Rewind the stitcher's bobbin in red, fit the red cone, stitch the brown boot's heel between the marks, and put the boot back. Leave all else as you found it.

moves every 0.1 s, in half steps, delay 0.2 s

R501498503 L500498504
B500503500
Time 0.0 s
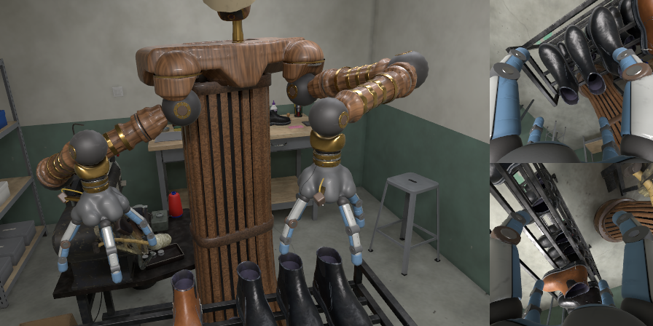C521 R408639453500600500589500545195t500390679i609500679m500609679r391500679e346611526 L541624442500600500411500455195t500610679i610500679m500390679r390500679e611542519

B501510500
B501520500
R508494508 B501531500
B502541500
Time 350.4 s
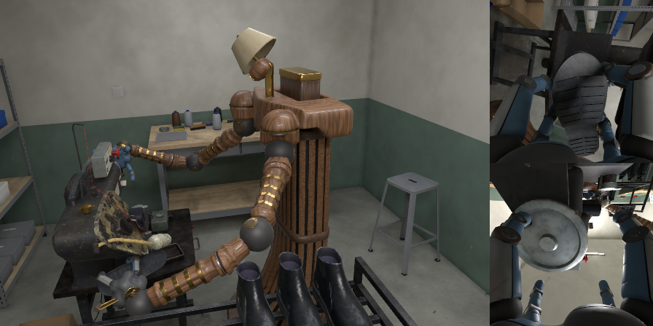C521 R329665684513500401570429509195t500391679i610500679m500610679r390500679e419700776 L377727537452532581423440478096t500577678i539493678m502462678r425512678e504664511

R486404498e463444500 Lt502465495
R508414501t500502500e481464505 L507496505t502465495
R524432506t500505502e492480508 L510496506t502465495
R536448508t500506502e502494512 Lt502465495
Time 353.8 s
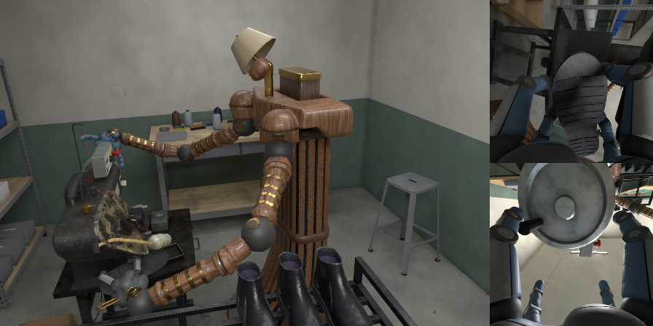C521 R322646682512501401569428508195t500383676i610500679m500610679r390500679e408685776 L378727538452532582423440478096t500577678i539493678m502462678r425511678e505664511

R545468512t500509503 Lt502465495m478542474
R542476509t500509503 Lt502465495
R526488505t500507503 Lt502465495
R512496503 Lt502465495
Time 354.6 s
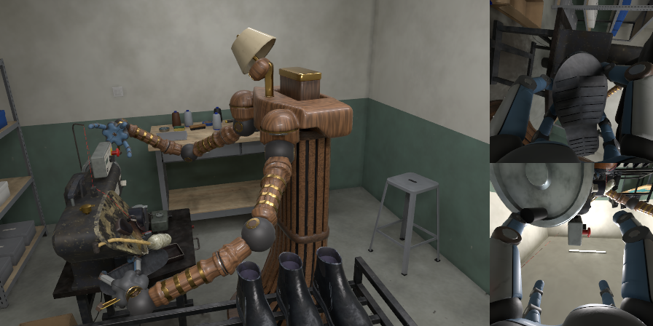C521 R332635685512501401571430508195t500392680i610500679m500610679r390500679e411686781 L378727538452532581423440477096t500577678i539492678m502462678r425511678e505664511

R501500503 Lt502465495
R493502512t500501500 Lt502465495
R485506526e490484502 Lt502465495
R485506546t500499499e495484511 Lt502465495
R495504554t500498499e503492514 Lt502465495
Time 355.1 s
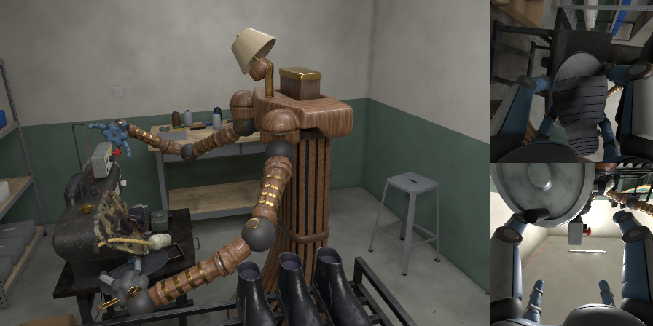C521 R331635686512500401570430508195t500393680i610500679m500610679r390500679e411686781 L378727538451532581423441477096t500577678i539492678m502462678r425511678e505664511

R520508541500502496500t500498499e517512516 Lt502465495
R545514521499502491500e533532518 Lt502465495
R572522498501504487500t500499500 Lt502465495
R592530482502504484500 Lt502465495
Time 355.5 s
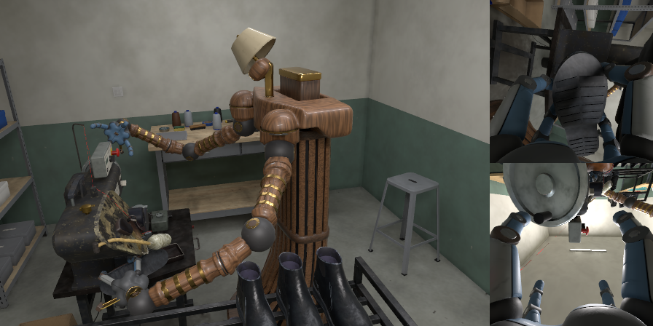C521 R332637695511500401569428508195t500391679i610500679m500610679r390500679e413686785 L378727538451532581423441477096t500577678i539493678m502462678r425511678e505664511

R599532476501504483500e566570508 Lt502465495
R601532475501504483500e567566506 Lt502465495
R601532477502504484500e569564501 Lt502465495
R601532477502502484500e570560494 Lt502465495
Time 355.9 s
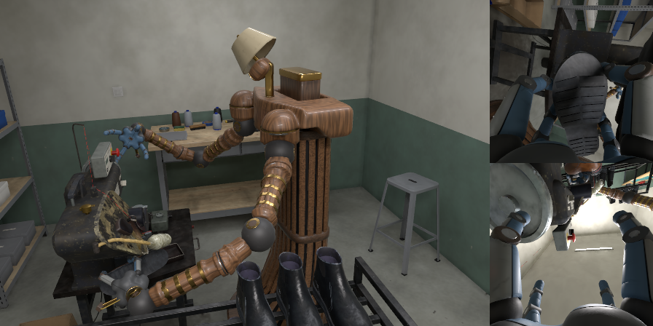C521 R351644691507500400560420505195t500390679i610500679m500610679r390500679e427700788 L378727538451532581423441477096t500577678i539492678m502462678r425512678e505664511

R601534475501502483500e571560486 Lt502465495
R599534472501504483500e572560483 Lt502465495
R593530465502504484500e564552477 Lt502465495
R582526454502504484500e554544470 Lt502465495
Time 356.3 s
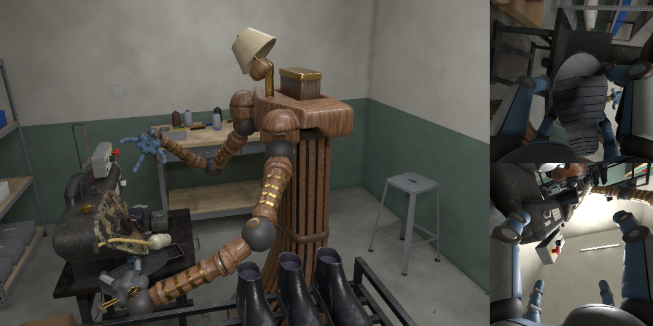C521 R373651684503500400549413502195t500390679i610500679m500610679r390500679e444714787 L378727538451532581423441477096t500577678i539492678m502462678r425512678e505664511

R568520435505506483500e535534467 Lt502465495
R556514419505508483500e515524469 Lt502465495
R548510412505510483500e501516472 Lt502465495
R545510408506510481500e493512471 Lt502465495
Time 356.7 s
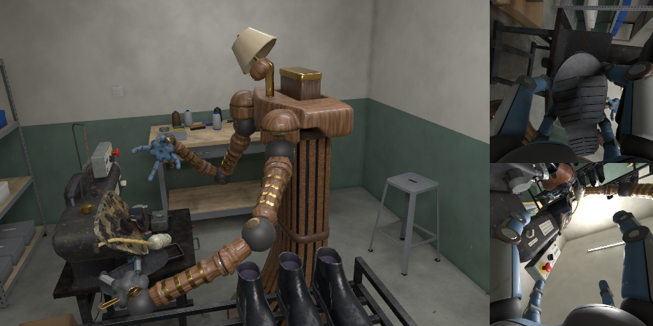C521 R389656672498502400537407498195t500390679i610500679m500610679r390500679e457725780 L378727538451532581423441477096t500577678i539492678m502462678r425511678e505664511

R544510406506512481500e483508467 Lt502465495
R542510405506512481500e477506462 Lt502465495m478542473
R542508405506512481500 Lt502465495
R542508405506512481500 Lt502465495
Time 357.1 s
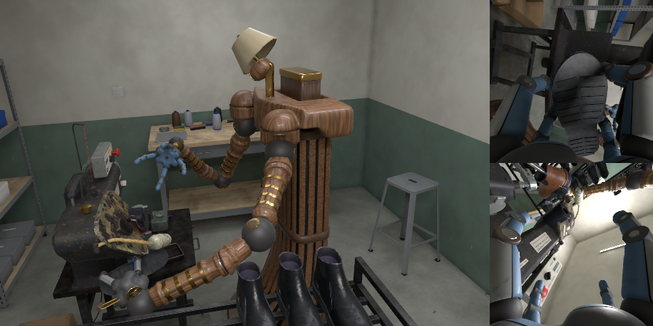C521 R397659651490507401522403491195t500390679i610500679m500610679r390500679e456729774 L378727538451532581423441477096t500577678i539492678m502462678r425512678e505664511

R543510403505512483500 Lt502465495
R542510405505514483500e452494443 Lt502465495
R541508409506514481500e427472463 Lt502465495
R536506415506514481500e412456467 Lt502465495
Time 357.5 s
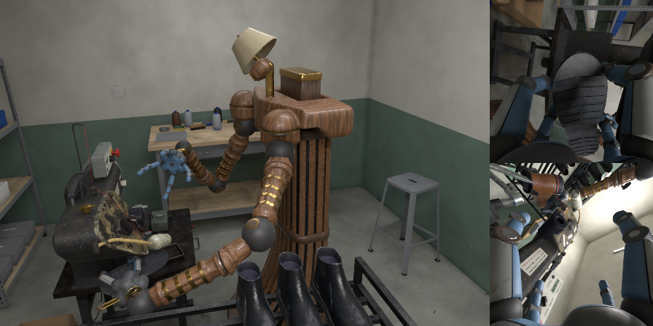C521 R406661629483513402507401486195t500390679i610500679m500610679r390500679e450730762 L378727538451532581423441477096t500577678i539492678m502462678r425512678e505664511

R527504425504520480500e417460450 Lt502465495
R522502433505526478500e427466430 Lt502465495
R518498441503528477500e430462419 Lt502465495
R514496445503530477500e427450415 Lt502465495
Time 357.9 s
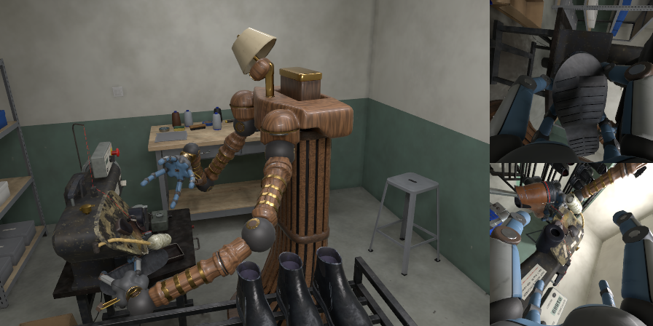C521 R412663611473520406489402483195t500390679i610500679m500610679r390500679e433723753 L378727538451532581423441477096t500577678i539492678m502462678r425512678e505664511

R512496446503530477500e424438407 Lt502465495
R511496444503528477500e424428401 Lt502465495
R512496444503528477500e439430392 Lt502465495
R512494446503530477500e468446380 Lt502465495
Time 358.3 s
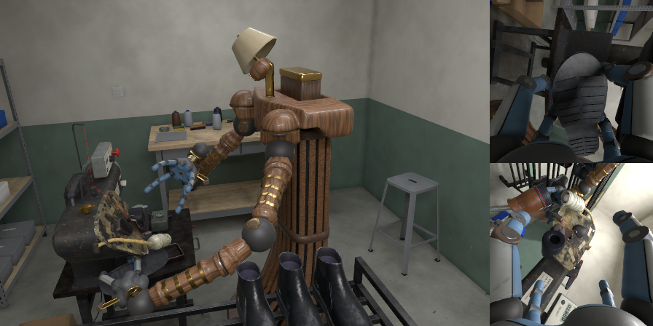C521 R414663598457528414468406485195t500390679i610500679m500610679r390500679e418713735 L378727538451532581423441477096t500577678i539492678m502462678r425512678e505664511

R513494447505530478500e484452378 Lt502465495
R514496445505528478500e492452384 Lt502465495
R512496444503528477500e506458388 Lt502465495
R512494446503528477500e518464390 Lt502465495
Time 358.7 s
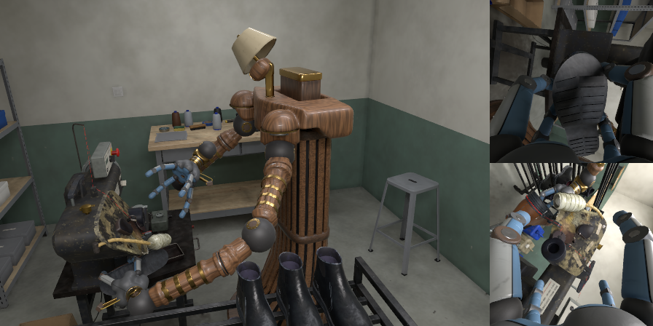C521 R416663586446539426450414491195t500390679i610500679m500610679r390500679e408700710 L378727538451532581423440477096t500577678i539492678m502462678r425512678e505664511

R513494447502528479500e524464395 Lt502465495
R512496451504528480500 Lt502465495
R508496471503516488500 Lt502465495
R505496493 Lt502465495
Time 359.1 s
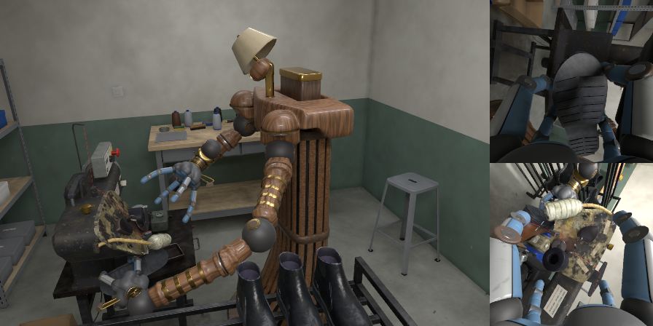C521 R418663574439551439435424502195t500390679i610500679m500610679r390500679e411691686 L378727538451532581423441477096t500577678i539492678m502462678r425512678e505664511

R501498507497500501500 Lt502465495
Lt502465495
R501500503500500500500 Lt502465495
Rt500501500i499500500m500499501r501500500 Lt502465495
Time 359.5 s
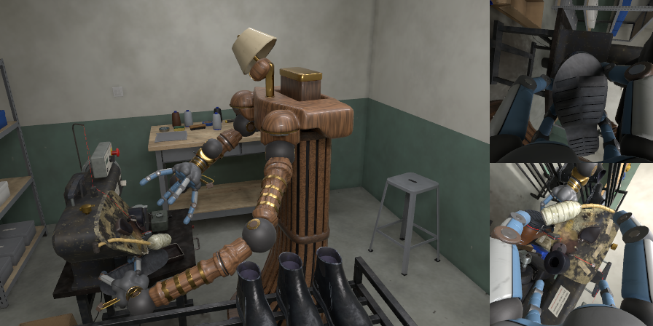C521 R418663572438553442432427505195t500390679i610500679m500610679r390500679e414689678 L378727538451532581423440477096t500577678i539492678m502462678r425512678e505664510

Rt500521508i490501504m500491504r510500504 Lt502465495
Rt500560512i468502511m500464512r536501511 Lt502465495
Rt500595502i442504512m499437511r565503511 Lt502465495
Rt500613473i431504506m499438507r562503507 Lt502465495
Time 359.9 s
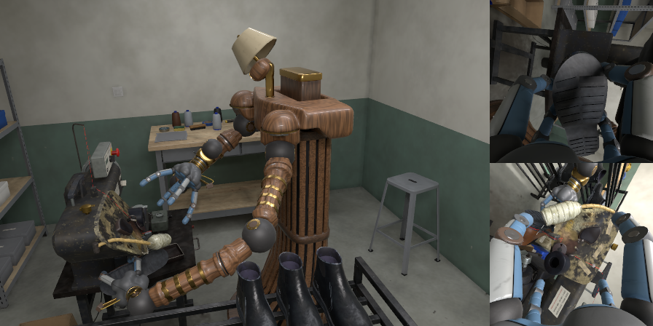C521 R418663571438553442432427505183t500402684i605501681m500605681r395500681e414689678 L378727538451532581423440477096t500577678i539492678m502462678r425512678e505664511

Rt500578471i452503501m499452500r547502501 Lt502465495
Rt500537480 Lt502465495
Ri497501500m500493500r506500499 Lt502465495
Ri498499497m500497497r506500496 Lt502465495
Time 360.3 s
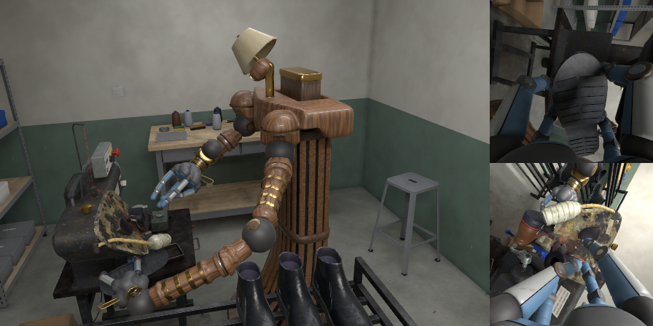C521 R418663571438553442432427505000t500521666i539505690m499539690r461503691e414689678 L378727538451532581423440477096t500577678i539492678m502462678r425512678e505664511

Rt500493505i492497483m501494483r506499483 Lt502465495
Rt500484510i489496459m501494459r508497460 Lt502465495
Rt500478514i501496449m501500449r496497449 Lt502465495
Rt500479513i510497461m500502457r490498464 Lt502465495
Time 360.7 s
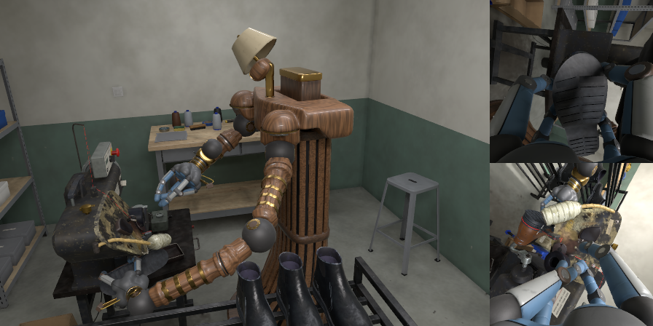C521 R418663571438553442432427505000t500521666i527503680m499529681r474503680e414689678 L378727538451532581423440477096t500577678i539492678m502462678r425512678e505664511

Rt500488507m500504479 Lt502465495
Rt500496501m500506497r494500497 Lt502465495
Ri503500498m500503497r497500496 Lt502465495
R499498502500502500500 Lt502465495
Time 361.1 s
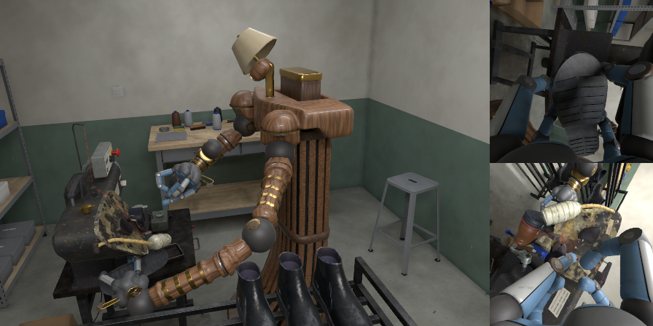C521 R418663571438553442432427505011t500501678i533500634m500532635r468500636e414689678 L378727538451532581423440477096t500577678i539492678m502462678r425512678e505664511

R483504495500510494500 Lt502465495
R466510488499520487500 Lt502465495
R457514484501526483500 Lt502465495
R456514486501526483500e508486475 Lt502465495
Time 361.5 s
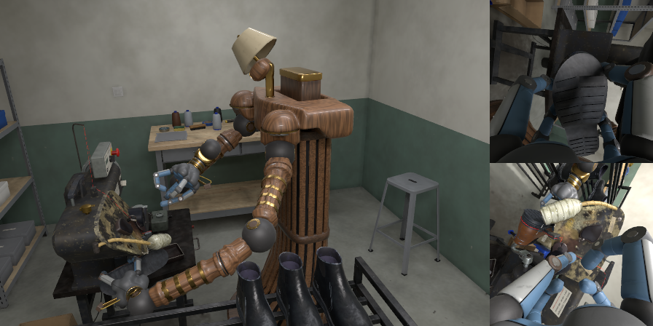C521 R415664570437555446430429509015t500500678i535500632m500534632r466500632e414689677 L378727538451532581423440477096t500577678i539492678m502462678r425512678e505664511

R456512486500524485500 Lt502465495
R456512486500524485500 Lt502465495
R457512484500526485500 Lt502465495
R456512486499524487500 Lt502465495
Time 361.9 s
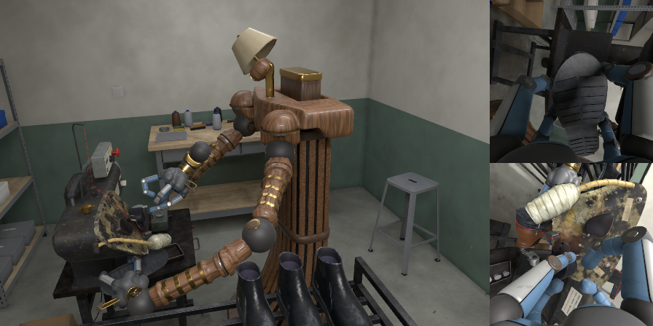C521 R405668567435564458425438522015t500500678i535500632m500534632r466500632e416686672 L378727538451532581423440477096t500577678i539492678m502462678r425512678e505664511

R461514490499514491500 Lt502465495
R466516494 Lt502465495
R472516499 Lt502465495
R479512498e494500510 Lt502465495
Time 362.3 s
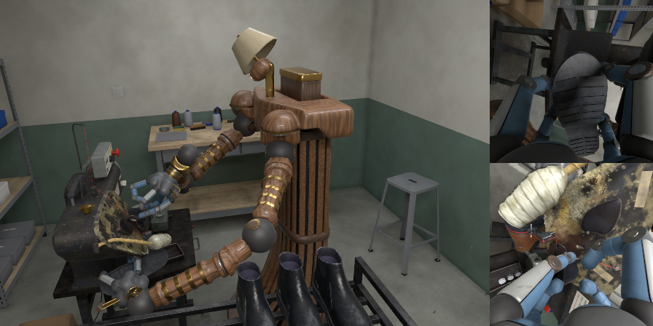C521 R395671564436570468423445533015t500500678i535500632m500534632r466500632e418684667 L378727538451532581423440477096t500577678i539492678m502462678r425512678e505664511

R492508492 Lt502465495
R504502486 Lt502465495
R509500484 Lt502465495
R506496485 Lt502465495
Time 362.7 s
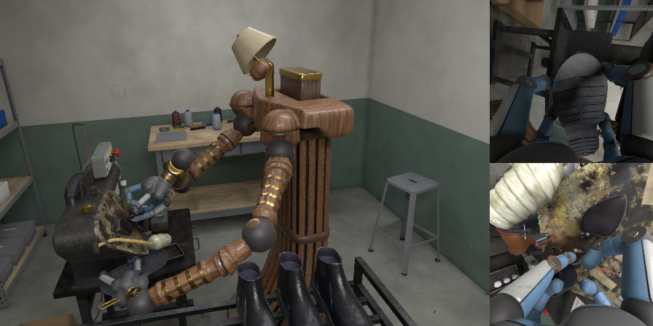C521 R391674562436570467423445533015t500500678i535500632m500534632r466500632e418684669 L378727538451532581423440477096t500577678i539492678m502462678r425512678e505663511

R504496484t500501500 Lt502465495
R505492483t500502500 Lt502465495
R502490484t500501500 Lt502465495
R501490487t500499501 Lt502465495
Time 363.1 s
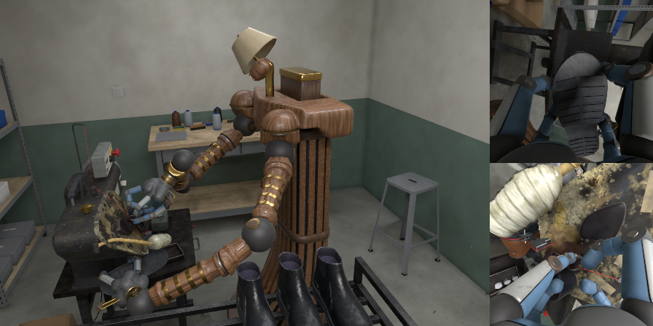C521 R392675559436570468423445533013t500501678i535500632m500534632r466500632e419683667 L378727538452532581423440478096t500577678i539492678m502462678r425512678e505664511

R500492494 Lt502465495
R501492498t500499501 Lt502465495
Lt502465495
R503494503t500499500 Lt502465495
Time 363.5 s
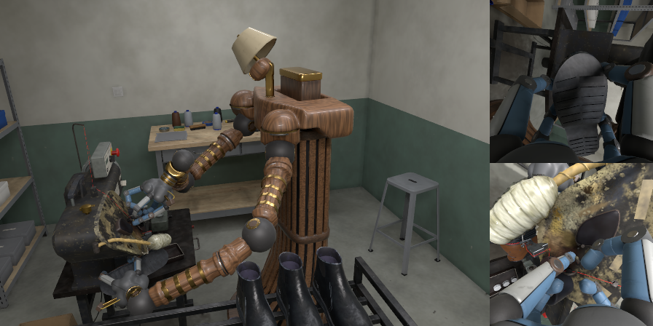C521 R392674556436570468423445533015t500499680i535500632m500534632r466500632e419682665 L379727538452533581423441478096t500577678i539492678m502462678r425512678e505663510

R510496508t500503498 Lt502465495
R520496515t500502498 Lt502465495
R537486520t500503498 Lt502465495
R548478525499498502500e502496494 Lt502465495
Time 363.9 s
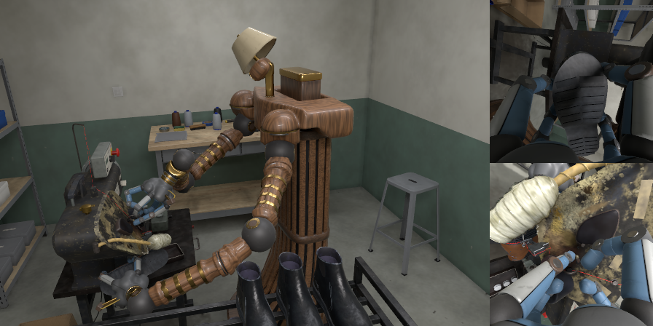C521 R393673557436570467423445533015t500499679i535500632m500534632r466500632e419682665 L378727538452533581423441478096t500577678i539492678m502462678r425512678e505663510

R554476536500488506500e493506512 Lt502465495
R554480547501478513500t500500501e487522531 Lt502465495
R554484553499474517500e485528541 Lt502465495
R555484556499472517500e484526543 Lt502465495
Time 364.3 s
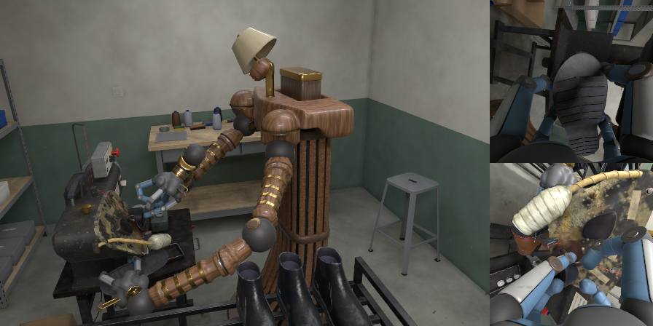C521 R404669563436567463423442528014t500501678i535500632m500534632r466500632e419683666 L379727538452533581423441478096t500577678i539492678m502462678r425512678e505663510

R554482553500472515500t500499500e485522541 Lt502465495
R555482551500472515500t500498501e486520540 Lt502465495
R555482551502470516500t500499500e485518541 Lt502465495
R551484549500472515500t500501499e486516540 Lt502465495
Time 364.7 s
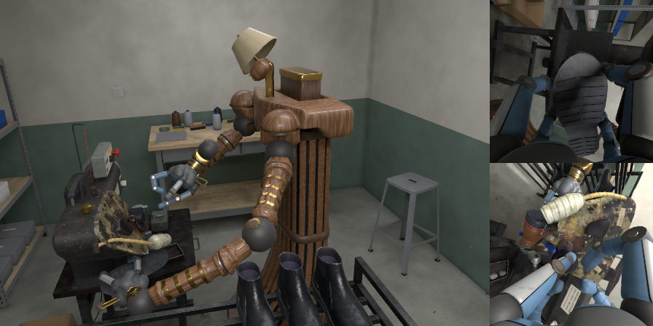C521 R415665573437558449427433513014t500500679i535500632m500534632r466500632e416689675 L378727538452533581423441478096t500577678i539492678m502462678r425512678e505663510

R532490533501484509500t500501499 Lt502465495
Lt502465495
Lt502465495m479543472
R502500501500500500500 Lt502465495
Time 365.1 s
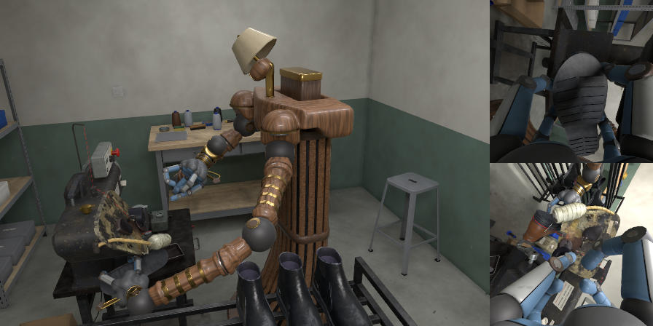C521 R424662581441553439432426502014t500500679i535500632m500534632r466500632e413692683 L379727538452533581423441478096t500577678i539492678m502462678r425512678e505663510

Lt502465495
Lt502465495
Lt502465495
Lt502465495
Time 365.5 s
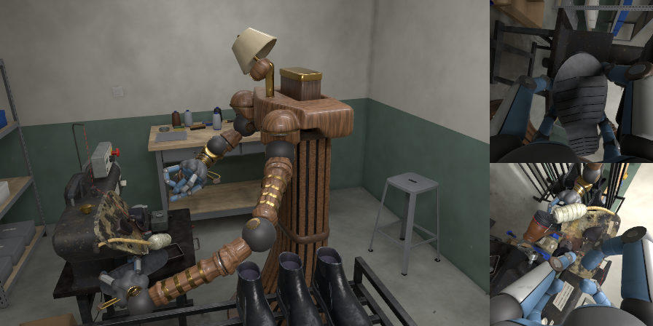C521 R424663580441553439432427502014t500500679i535500632m500534632r466500632e414692683 L378727538452533581423441478096t500577678i539492678m502462678r425512678e505663510

R500496504 Lt502465495
Lt502465495
R500498504 Lt502465495
Lt502465495
Lt502465495
Lt502465495
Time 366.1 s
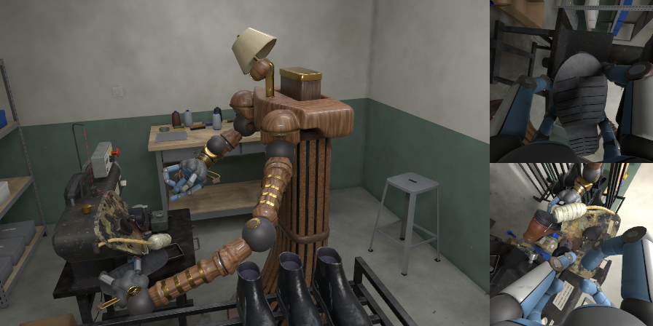C521 R424663581441553439432427502014t500500679i535500632m500534632r466500632e413692683 L378727538452533581423441478096t500577678i539492678m502462678r425512678e505663510

L497500497503500499500t502465495
L489506485505496493500t502465495
L493516482508492486500t502465495
L508524490513488479500t502465495
L527528498516486476500t502465495
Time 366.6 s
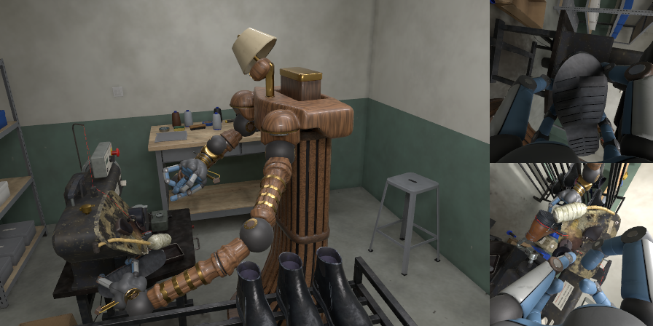C521 R424663581441553439432427502014t500500679i535500632m500534632r466500632e413692683 L377728536451533581421444474096t500577678i539492678m502462678r425512678e503664511

L536526502518484477500t502465495
L536524507518484477500t502465495
L537524511519484475500t502465495e528506496
L537524515519484475500t502465495e528504496
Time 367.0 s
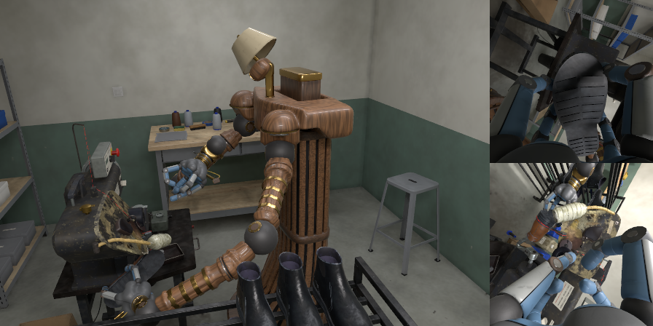C521 R424663580441553439432427502014t500500679i535500632m500534632r466500632e413692683 L382735535447532579417463459096t500577678i539492678m502462678r425511678e507666511

L537522515520484478500t502465495e529508497
L540522514520484478500t502465495
L540522514521486476500t502465495
L534522512521486476500t502465495
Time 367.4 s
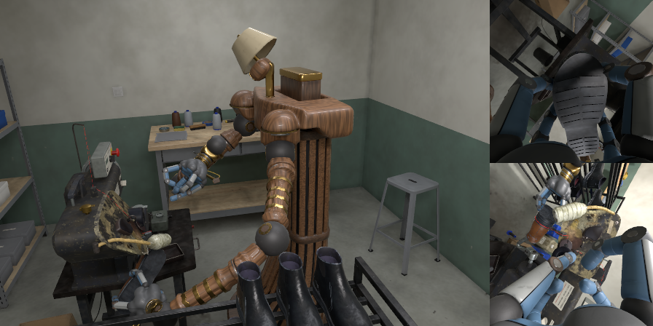C521 R424663581441553439432427502014t500500679i535500632m500534632r466500632e413692683 L390741537443530576418485445096t500577678i539493678m502462678r425511678e516667509

L525520508521486476500t502465495
L526516511521486476500t502465495
L531508519521486476500t502465495
L539506527521488476500t502465495
